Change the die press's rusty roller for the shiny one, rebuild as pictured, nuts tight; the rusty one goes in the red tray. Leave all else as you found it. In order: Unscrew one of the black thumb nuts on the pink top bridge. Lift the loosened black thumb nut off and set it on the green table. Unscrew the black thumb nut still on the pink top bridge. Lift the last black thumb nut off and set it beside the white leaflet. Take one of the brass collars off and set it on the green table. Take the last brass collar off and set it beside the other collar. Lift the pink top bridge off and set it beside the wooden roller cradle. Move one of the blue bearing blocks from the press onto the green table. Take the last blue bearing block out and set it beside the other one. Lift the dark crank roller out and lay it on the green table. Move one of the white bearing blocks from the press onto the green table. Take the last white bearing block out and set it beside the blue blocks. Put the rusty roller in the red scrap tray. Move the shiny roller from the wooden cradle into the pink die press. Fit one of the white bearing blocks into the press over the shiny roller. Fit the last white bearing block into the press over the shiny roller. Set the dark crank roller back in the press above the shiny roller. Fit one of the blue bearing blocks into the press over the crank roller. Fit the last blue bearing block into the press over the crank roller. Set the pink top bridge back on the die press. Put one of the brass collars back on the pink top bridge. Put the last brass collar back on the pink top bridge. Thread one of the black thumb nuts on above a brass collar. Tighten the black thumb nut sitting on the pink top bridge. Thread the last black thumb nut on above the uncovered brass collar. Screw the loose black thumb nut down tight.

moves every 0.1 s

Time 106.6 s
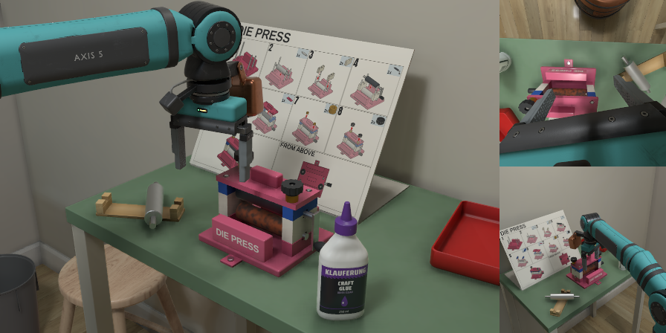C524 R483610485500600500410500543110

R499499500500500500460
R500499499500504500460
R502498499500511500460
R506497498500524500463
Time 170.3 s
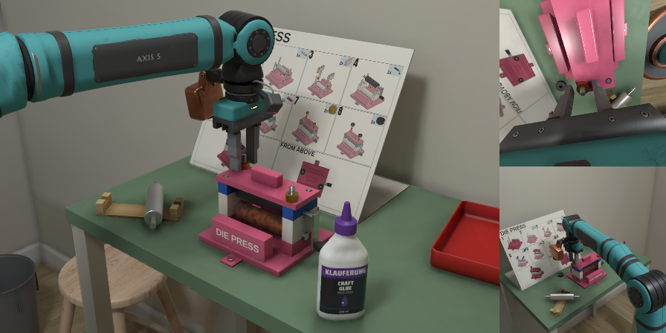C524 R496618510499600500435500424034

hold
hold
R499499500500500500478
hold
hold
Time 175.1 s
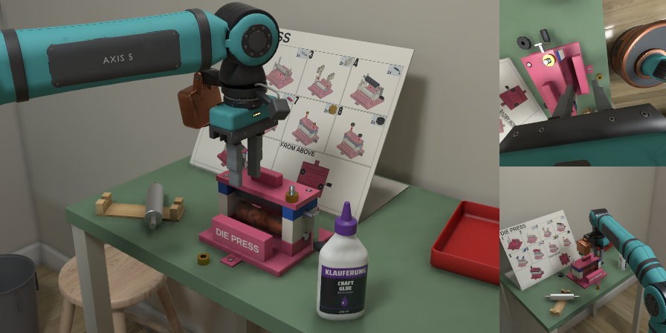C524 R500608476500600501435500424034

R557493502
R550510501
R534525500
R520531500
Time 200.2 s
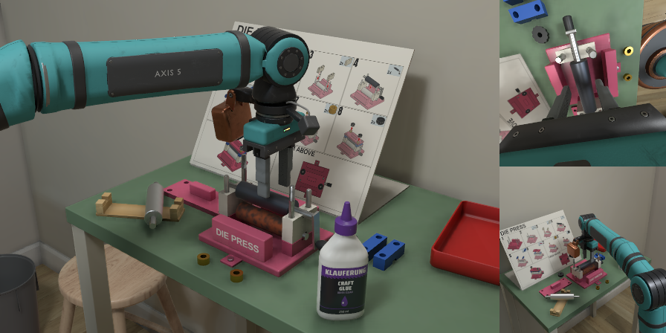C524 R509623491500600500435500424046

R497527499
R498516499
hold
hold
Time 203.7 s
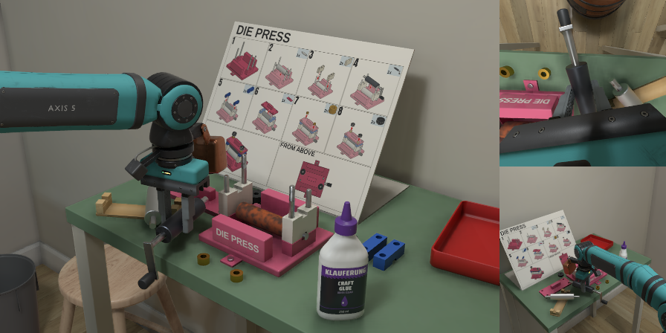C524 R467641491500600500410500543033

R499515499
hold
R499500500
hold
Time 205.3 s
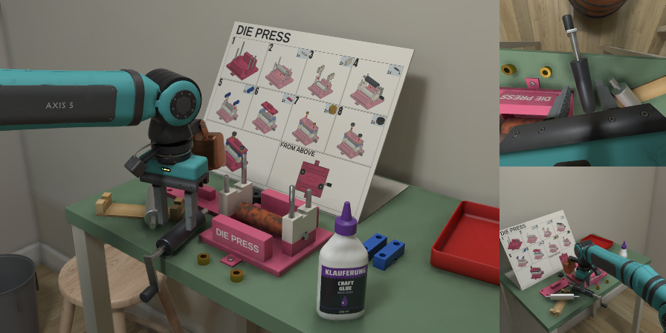C524 R467635490500600500408500540046

R512433497500479500500
R522433495500471500500
R531435494500467500536
R542442492500466500500
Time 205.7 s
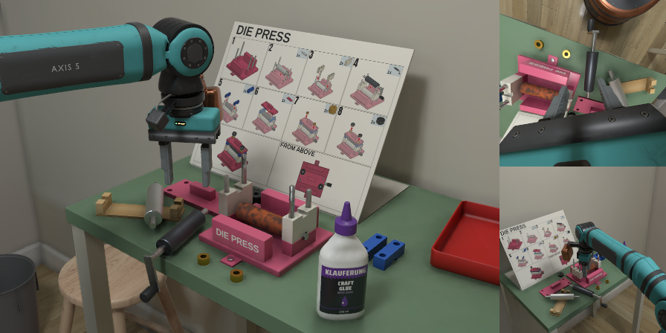C524 R474614489500600500401500511065

R551450490500466500500
R559462488499466500500
R565474487499465500500
R569489487499465500500
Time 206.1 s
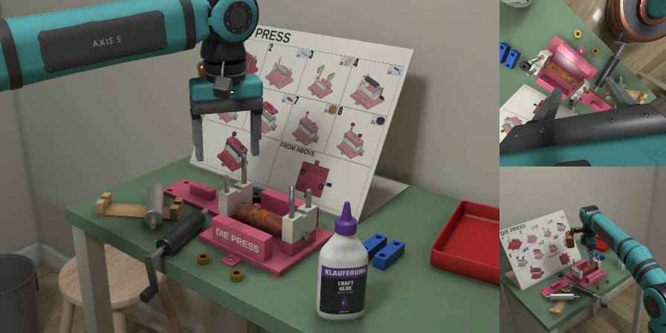C524 R493602486500600500404500474082

R569504487500465500500
R565521488500465500500
R558535488500466500500
R545549490500468499500
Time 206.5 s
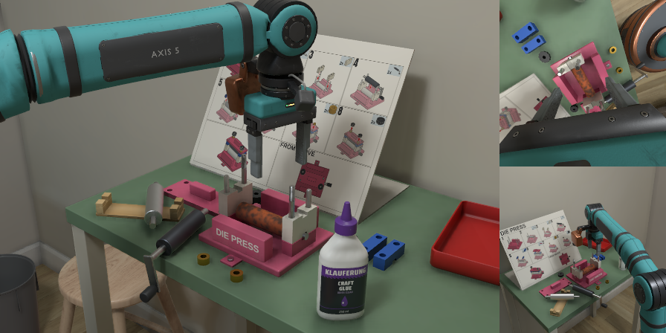C524 R513609483499600500421500439082

R532557493500473499500
R519557496500481499500
R509551498
R502538499
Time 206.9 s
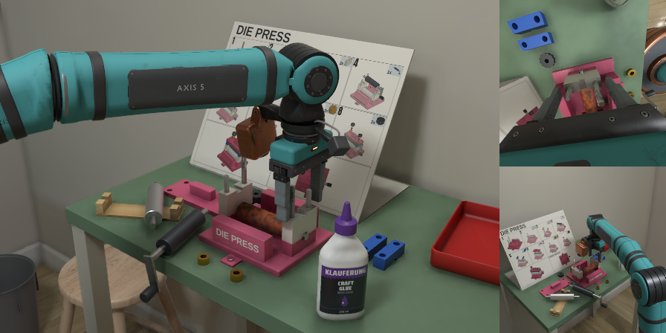C524 R520627482500600500435500424082

R499525499
R498513499
hold
hold
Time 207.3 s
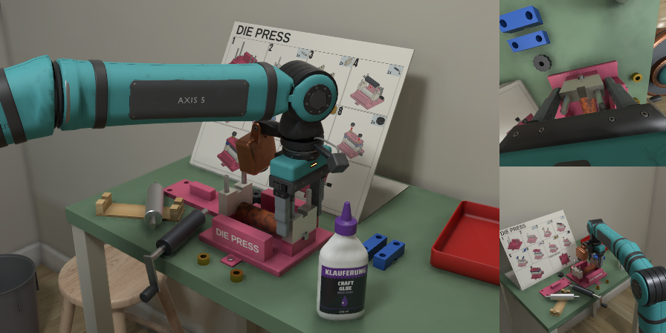C524 R520632481500600500435500424082

hold
hold
R499498500500500500479
hold
hold
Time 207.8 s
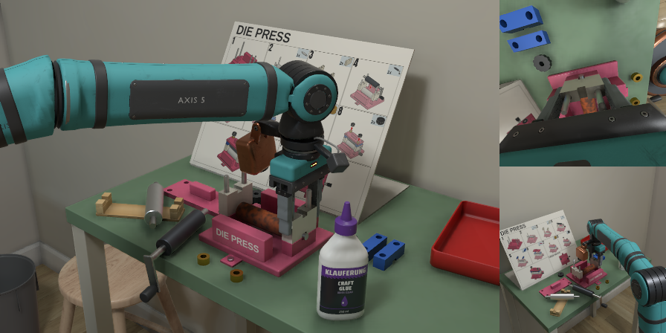C524 R520632482500600500435500424069

hold
R499495499
R499488500
R499477499500500500490
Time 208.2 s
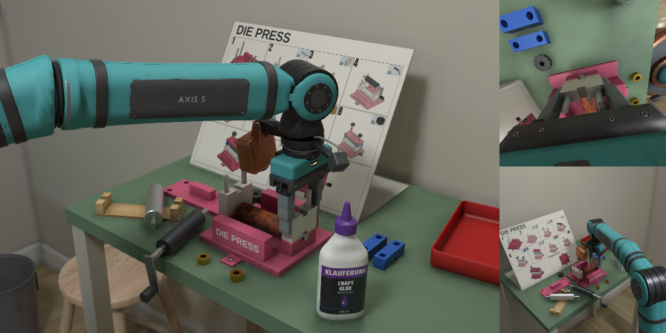C524 R520631482500600500435500424068

R499465500
R498456499
R499451500
R498449499
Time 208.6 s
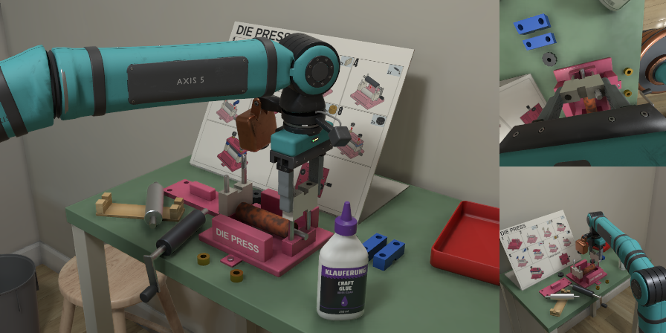C524 R520619482500600500435500424068

R499449499
R502449498
R508448496
R520457491
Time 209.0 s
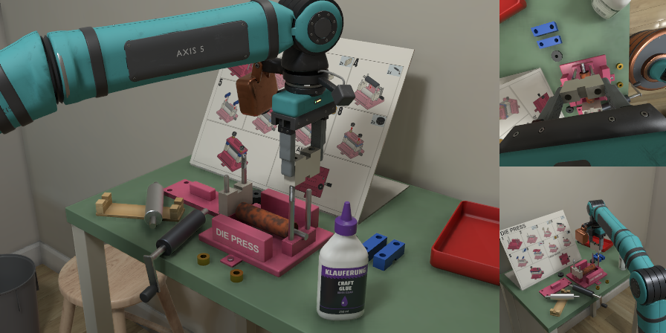C524 R521603481500600500435500424068

R535473485
R547495479
R554517477
R554533476
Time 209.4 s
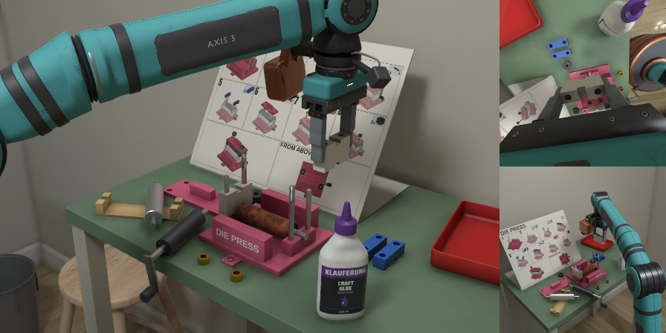C524 R534599476499600500435500424068

R551543477
R547549479
R543554481
R538559483
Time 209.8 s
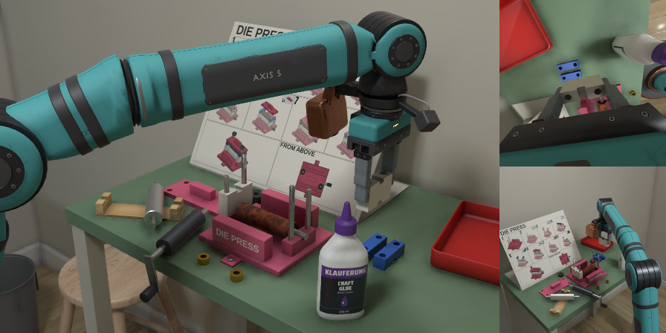C524 R550614470499600500435500424068

R532563486
R524561489
R516556492
R508544495
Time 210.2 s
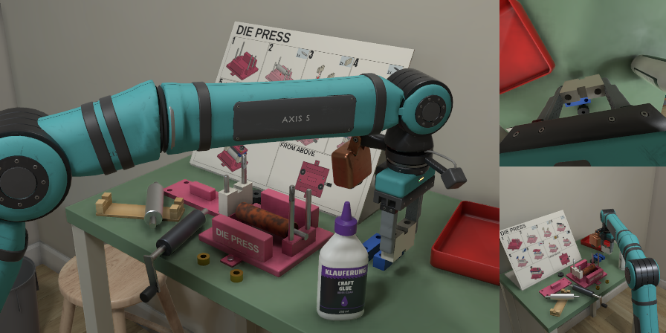C524 R560634466499600500435500424068

R502531497
R500518499
R499509499
R499502500
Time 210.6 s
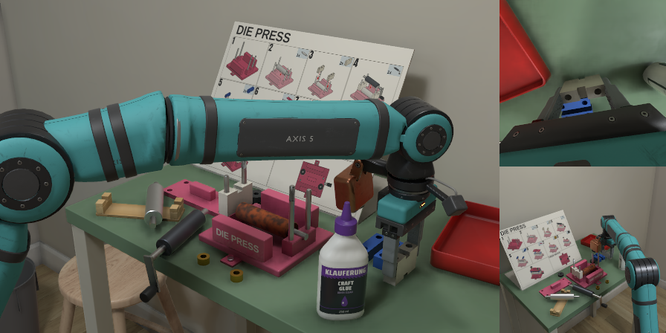C524 R561642465500600500435500424068

hold
hold
hold
R499499500500500500514
hold
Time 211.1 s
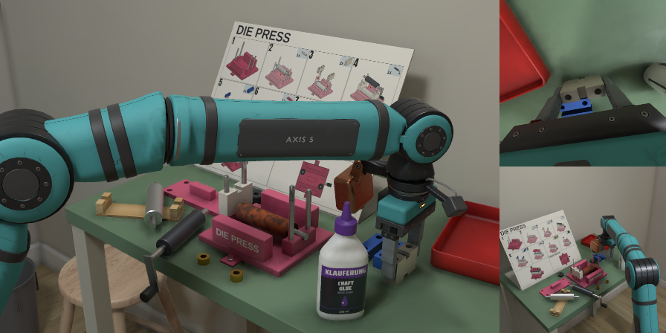C524 R561642465500600500435500424082

hold
hold
R498497499
R499491499
R498483499
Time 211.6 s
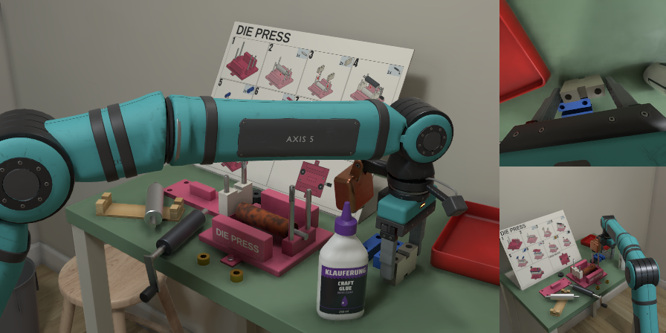C524 R561642465500600500435500424082

R497467501
R494453503
R485442508
R475439514
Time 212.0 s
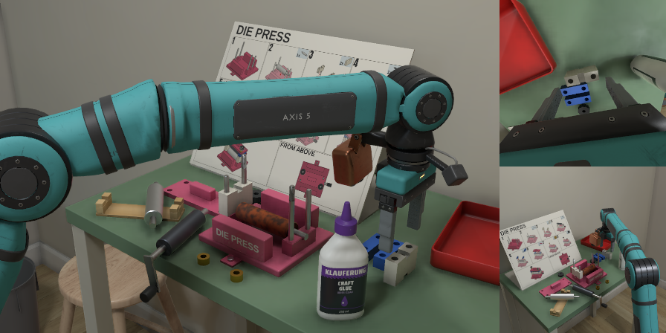C524 R559628467500600500435500424082

R463443520
R455450526
R448460530
R444468533
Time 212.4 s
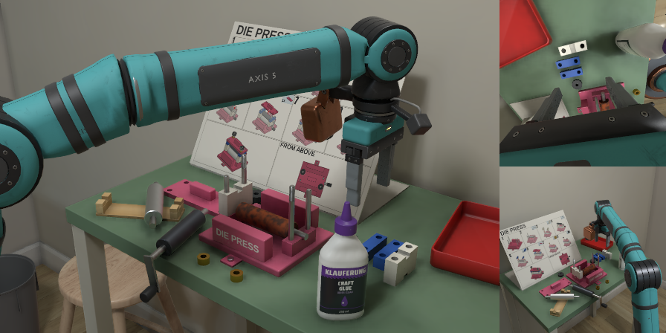C524 R545613475500600500435500424082

R440476534
R438481535
R437488536
R437493536
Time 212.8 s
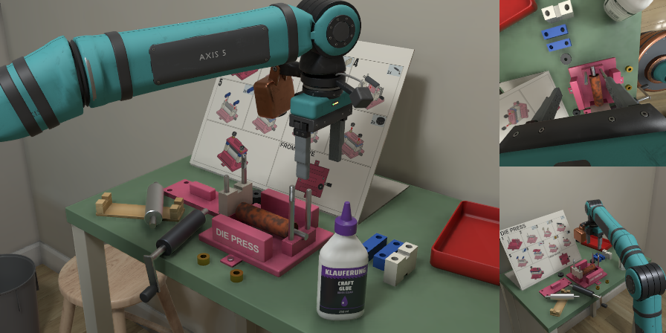C524 R526607486500600500435500424082

R437499537
R437505536
R438513536
R441522534
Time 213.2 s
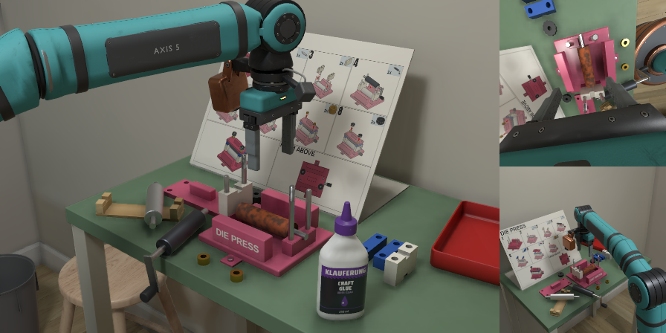C524 R506610498500600500435500424082

R448534530
R457544524
R472549516
R484546508
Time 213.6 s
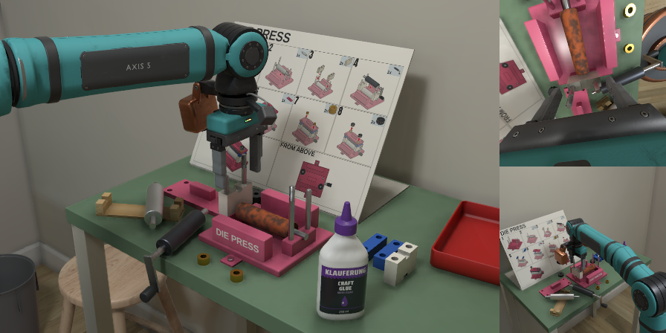C524 R493623505500600500435500424082

R493536503
R497524500
R498512499
R499505499
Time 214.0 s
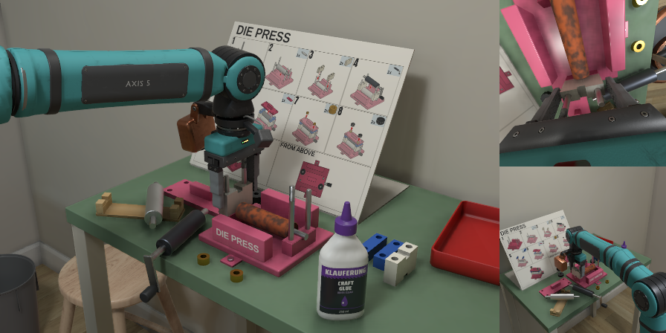C524 R492632505500600500435500424082

hold
hold
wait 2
R499498500500500500478
hold
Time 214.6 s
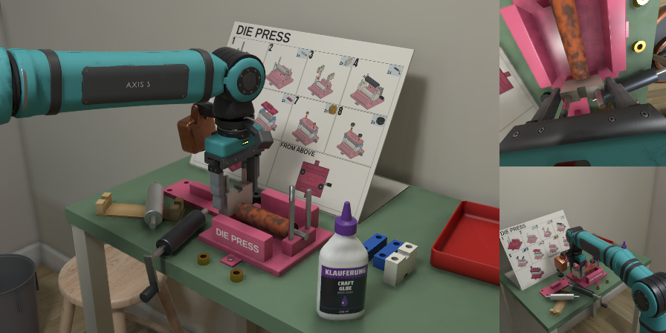C524 R493632505500600500435500424080

hold
hold
R498495500
R498488500
